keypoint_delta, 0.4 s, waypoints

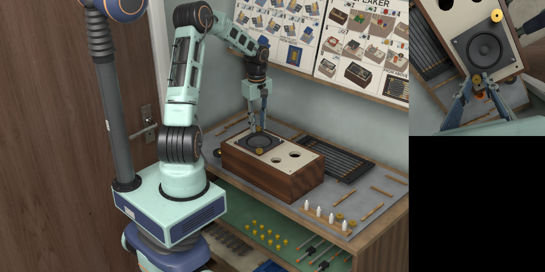R 127 939 1649, 0 100 0, -88 0 -47, 31. Base. Camera 1090, -4 51 86, 100 7 0

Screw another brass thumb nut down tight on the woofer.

R500500500466500526535500474 B500500500
